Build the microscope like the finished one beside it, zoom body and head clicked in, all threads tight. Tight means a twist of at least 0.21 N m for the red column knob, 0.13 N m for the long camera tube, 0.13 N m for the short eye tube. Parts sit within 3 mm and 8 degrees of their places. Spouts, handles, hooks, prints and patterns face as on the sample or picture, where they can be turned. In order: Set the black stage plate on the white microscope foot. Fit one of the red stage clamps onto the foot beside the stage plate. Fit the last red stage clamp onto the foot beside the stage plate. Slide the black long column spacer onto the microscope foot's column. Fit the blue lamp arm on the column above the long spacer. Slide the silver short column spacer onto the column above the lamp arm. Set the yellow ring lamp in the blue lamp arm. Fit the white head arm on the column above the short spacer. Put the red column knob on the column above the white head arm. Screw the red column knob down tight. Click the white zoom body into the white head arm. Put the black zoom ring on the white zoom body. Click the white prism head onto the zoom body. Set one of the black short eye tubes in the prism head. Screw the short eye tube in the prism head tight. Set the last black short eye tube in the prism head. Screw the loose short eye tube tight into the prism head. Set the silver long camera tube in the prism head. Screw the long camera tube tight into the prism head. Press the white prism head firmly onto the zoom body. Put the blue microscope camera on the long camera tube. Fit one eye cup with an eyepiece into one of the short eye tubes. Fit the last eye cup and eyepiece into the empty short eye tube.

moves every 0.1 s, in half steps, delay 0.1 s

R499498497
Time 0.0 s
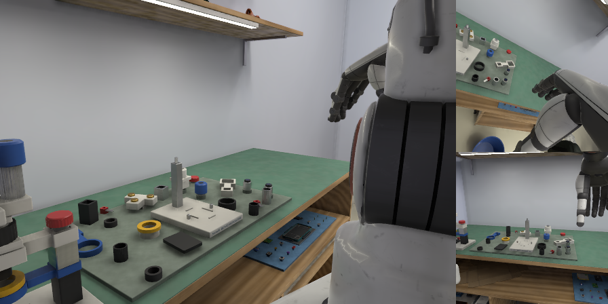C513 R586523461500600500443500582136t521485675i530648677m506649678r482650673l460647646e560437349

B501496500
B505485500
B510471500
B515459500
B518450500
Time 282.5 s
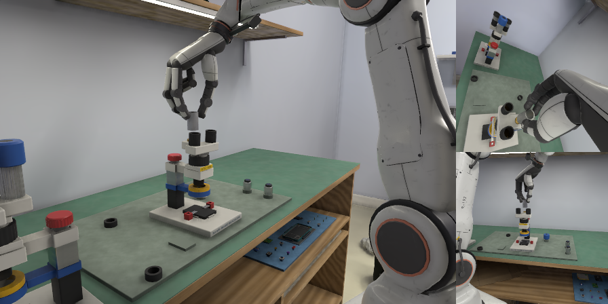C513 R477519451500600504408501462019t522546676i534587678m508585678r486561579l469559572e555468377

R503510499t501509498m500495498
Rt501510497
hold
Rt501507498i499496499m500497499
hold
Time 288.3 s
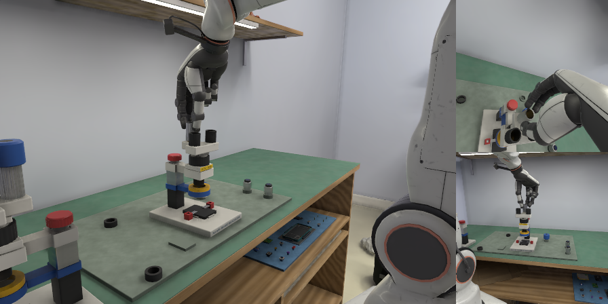C513 R477525451498600502453497588030t522541676i534592678m509592678r486558591l469556582e571464350

R503496503503448503500r500499502l500500502
R501498503502448501500
R500498500502448501500
R500496500501446503500
R501496503501444503500
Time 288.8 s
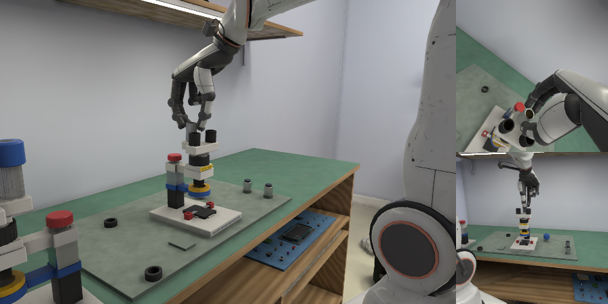C513 R477525452497600503416496554030t522541676i534592678m509592678r486557594l469556584e569464351

R501496503502442501500
R500498500500440500500
R500500500501432498500
R500500500501428498500
R498500499501422498500
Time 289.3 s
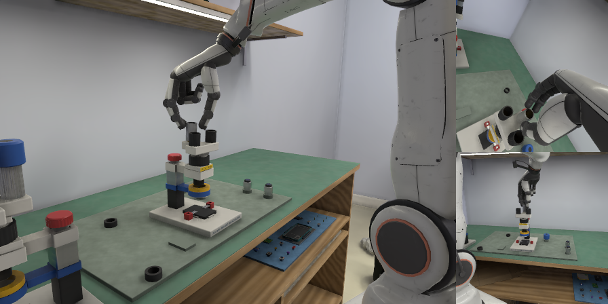C513 R477524452496600504400497496030t522541676i534592678m509592678r486557594l469556585e563465363

R500498500501418498500
R500498500501418498500t499504500i500496500m500495500
R499500497499424497500
R499500497499428496500t500504500i500496500m500495500
R499500497499446496500t500504500i500496500m500497500
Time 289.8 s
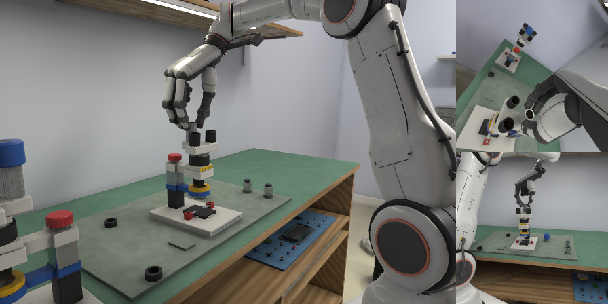C513 R477524452495600504430499429023t521544676i534589678m509588678r486557594l469556585e551472385

R499498497497476497500t500502499i499499499m500499499
R503498499496510499500t500505498i499498499m500498498r500500497l501500497
R503500499496544501500t501509497i499497499m500497498r500500496l501501496
R504498499497566501500t501508498r500500496
R504496499497576501500r500500496l501501496
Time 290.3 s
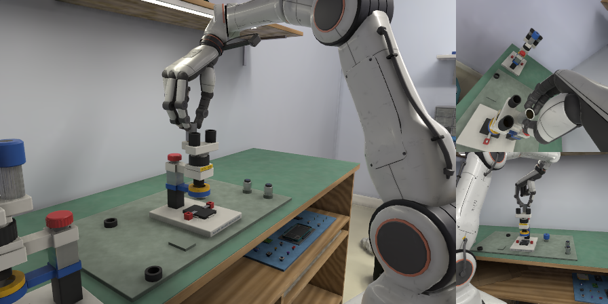C513 R477525452496600502427499432019t521546676i533588678m509586677r486557591l470557581e548474388

R504496499499582504500m500497499r500500496
R504498499499582504500i499496499m500496499r500500496l501501497
R505498498501580504500r500501496l500501497
R503498497501576504500
R503496497501572504500r499501496l500501497
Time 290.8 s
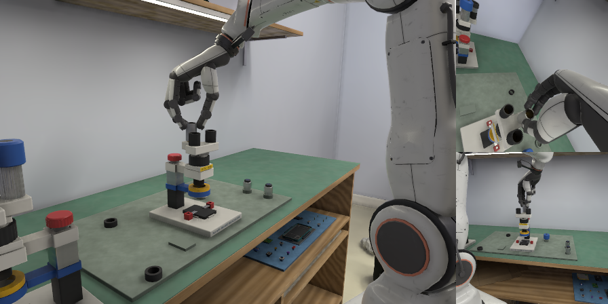C513 R477525452497600501400497500019t521547676i533588678m509586677r486558585l470558576e560465368

R503496499501564503500
R503498499501556503500r499501497l500501497
R503498497502556501500
R503498497500556500500r500502498
R503498499500554500500
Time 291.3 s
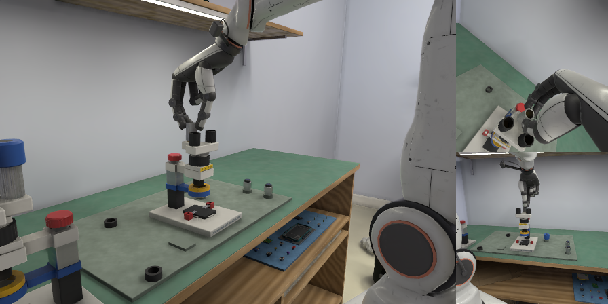C513 R477525452496600502417496556019t521546676i533588678m509585677r486559580l469560573e568464352

R503498499500552500500
R503498497500552500500
R503498499500554500500
R501498498500554500500
R501498498500556500500
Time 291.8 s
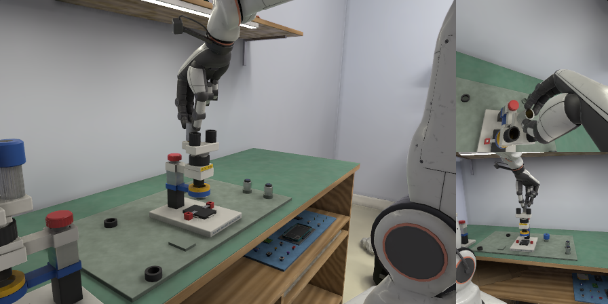C513 R478524451496600502456496590019t522546676i533588678m509585677r486560580l469560572e572464349

R503498499498560499500
R503498499497570501500
R501500498496582501500
R501498498496586499500
R501498498494588498500t499507499i500495499r499502499
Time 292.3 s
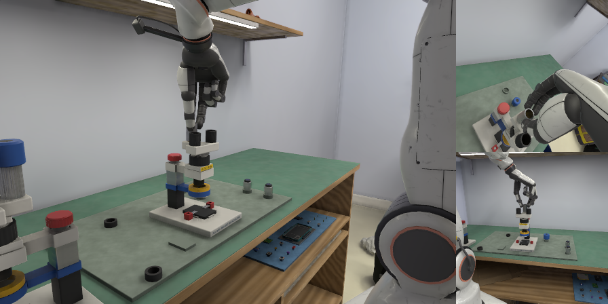C513 R477524451494600503521498598019t522546676i533588678m509585677r486560580l469560572e565464355

R501500498494588500500
R501500498494584500500
R501500498494576498500t500507498i499497499
R501500498494546498500t500502499i500499500m500499500r500499500
R503500499496516499500t501500500i500501500m500501500
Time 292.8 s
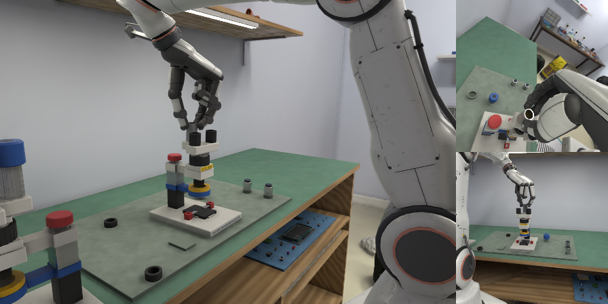C513 R477524451495600504583501555019t521546676i534587678m509585677r485561579l469560572e543469369

R504500499t501498500i500502500m500502500
R504500499498494499500t500498500i500503500m500502500
R504500501500464500500t500498500i500503500m500503500r500501500
R504498499503434499500t500497500m500503500
R505496498503418499500
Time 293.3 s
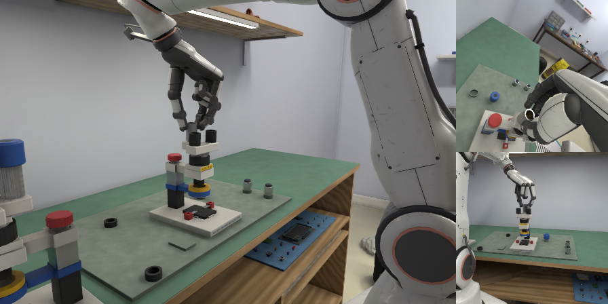C513 R477525451496600503573501568026t521542677i534591678m509588677r486561580l469560572e544469368

R504498499504414499500
R504498501504410501500m500502500r500498505l500499502
R503496499504408501500l501497507
R503496499506410502500m500502501r501496506l500498505
R503496499506422502500r500498507l501498508
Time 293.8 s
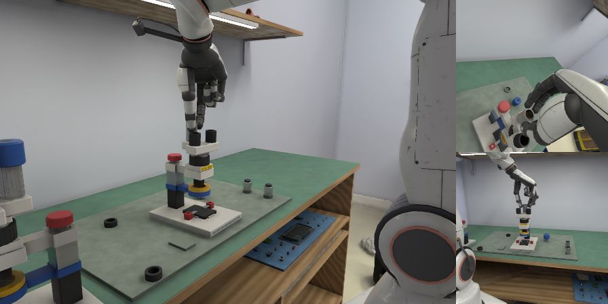C513 R478525451498600501497498600029t521541676i534592678m509591677r486559584l469557577e565464355

R502496501503436503500r500499506l501499506
R502496501503444503500r499501505l501499505
R504498501503444503500r500500503
R502496501503446503500r500500503
R501496503503448503500
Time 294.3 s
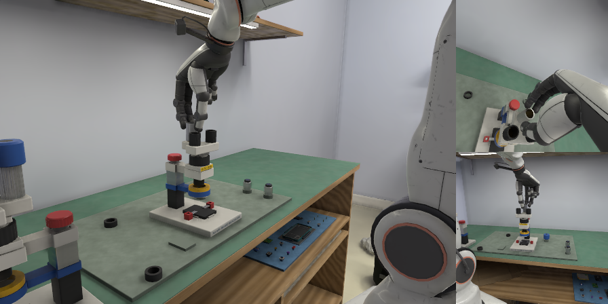C513 R478525451497600502441497581030t521541676i534592678m509592678r486557592l470556584e572464349

R501498503502448501500l500500501
R502498501502446501500
R500496500501444503500
R499496502501444503500
R499498502502442501500
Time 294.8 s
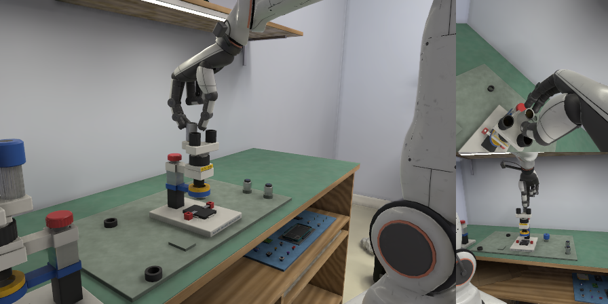C513 R478524452497600503409495541030t521541676i534592678m509592678r486557594l469556585e568464353

R500498500500436500500
R498498499500430500500
R497500501501428498500
R500500500501422498500
R500498500501416498500t500501500i499499500m500498500
